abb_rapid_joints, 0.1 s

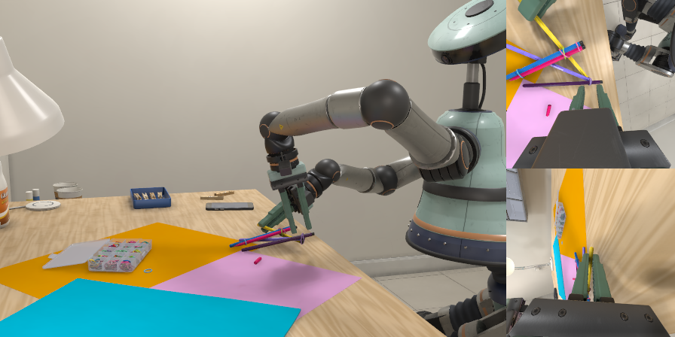R joints 59 -13 -71 77 -144 47 108, 447 302 28, 37 78 -50, -18 -47 -87, 7. L joints -13 117 8 109 126 -84 -36, 317 376 63, -21 -15 -97, -80 -55 26, 22. Torso joints 131. Camera -229 1531 417, 49 -85 -17, -87 -50 0
T_ROB_R: MoveAbsJ [59.4,-13.1,-71.4,76.7,-144.4,47.4,108.4], vmax, fine, tool0;
T_ROB_R: g_MoveTo 6.7;
T_ROB_L: MoveAbsJ [-13.0,117.2,7.7,109.2,125.8,-84.5,-36.5], vmax, fine, tool0;
T_ROB_L: g_MoveTo 22.4;
Set_torso [130.9];

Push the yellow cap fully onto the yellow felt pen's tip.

T_ROB_R: g_MoveTo 0.0;
